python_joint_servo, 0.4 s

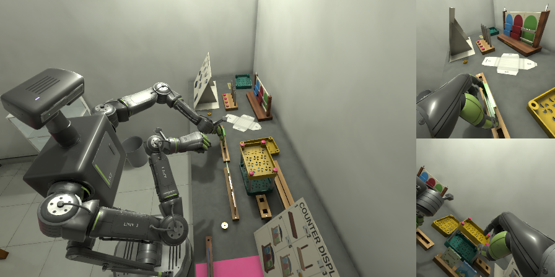R joints 61 6 -70 121 -1 -99 63, 457 91 286, 52 14 -84, 81 23 54, 13, tips 15 27 125, 15 67 126, 7 43 74, -10 40 66, -21 39 59. L joints 79 50 -104 91 40 -83 153, 558 383 74, 41 0 -91, 0 -100 0, 53, tips 15 0 125, 15 -93 126, 6 -44 63, -10 -42 57, -22 -41 52. Torso joints 453. Base. Camera 474 -519 925, 0 72 -69, 99 -8 -8
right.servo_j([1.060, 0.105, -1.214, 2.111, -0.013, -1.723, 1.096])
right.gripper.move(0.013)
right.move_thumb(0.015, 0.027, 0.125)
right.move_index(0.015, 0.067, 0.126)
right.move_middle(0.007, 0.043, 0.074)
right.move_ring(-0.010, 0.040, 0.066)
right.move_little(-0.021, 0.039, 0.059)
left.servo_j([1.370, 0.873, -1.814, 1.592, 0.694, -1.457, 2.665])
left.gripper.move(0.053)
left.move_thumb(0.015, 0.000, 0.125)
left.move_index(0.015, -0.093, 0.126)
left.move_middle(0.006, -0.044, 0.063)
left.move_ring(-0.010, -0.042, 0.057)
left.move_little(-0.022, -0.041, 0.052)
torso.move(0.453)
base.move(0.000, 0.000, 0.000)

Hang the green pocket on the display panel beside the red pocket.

right.gripper.move(0.012)
right.move_middle(0.007, 0.043, 0.073)
right.move_ring(-0.010, 0.040, 0.065)
right.move_little(-0.020, 0.039, 0.059)
left.servo_j([1.427, 0.919, -1.791, 1.673, 0.726, -1.523, 2.634])
left.gripper.move(0.038)
left.move_thumb(0.015, -0.009, 0.126)
left.move_index(0.015, -0.084, 0.127)
left.move_middle(0.006, -0.045, 0.063)
left.move_ring(-0.011, -0.043, 0.056)
left.move_little(-0.022, -0.042, 0.050)
